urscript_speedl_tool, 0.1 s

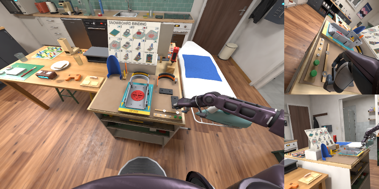R 234 529 302, 0 100 0, -86 0 51, 13, tips 14 21 90, 14 58 91, 5 36 62, -8 34 56, -18 33 50. Base. Head 2 51. Camera 578, 0 77 64, 100 0 0

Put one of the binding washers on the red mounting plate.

speedl(in_tool([0.000, 0.005, 0.034, 0.00, 0.00, 0.00]), a=5)
rq_move(211)
set_thumb([0.000, 0.000, 0.000])
set_index([0.000, 0.000, 0.000])
set_middle([0.000, 0.000, 0.000])
set_ring([0.000, 0.000, 0.000])
set_little([0.000, 0.000, 0.000])
set_base([0.000, 0.000, 0.00])
set_head([0.00, 0.00])
